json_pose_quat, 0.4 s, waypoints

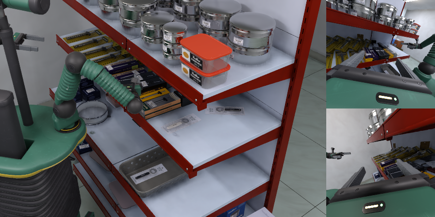R 234 -444 648, 88 48 -7, 47 -88 -5, 110. L 429 94 685, 18 -97 -15, -98 -19 2, 110. Base. Camera -1392 -1010 1709, 79 18 -59, 22 -98 0
{"right": {"position": [0.234, -0.444, 0.648], "rotation": [0.184, -0.713, -0.163, -0.657], "gripper": 0.110}, "left": {"position": [0.429, 0.094, 0.685], "rotation": [0.422, 0.587, -0.478, 0.499], "gripper": 0.110}, "base": [0.000, 0.000, 0.000]}

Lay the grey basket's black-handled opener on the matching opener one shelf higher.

{"right": {"position": [0.234, -0.443, 0.648], "rotation": [0.183, -0.713, -0.163, -0.657]}, "left": {"position": [0.430, 0.095, 0.684], "rotation": [0.422, 0.586, -0.478, 0.499]}, "base": [-0.002, -0.009, 0.086]}
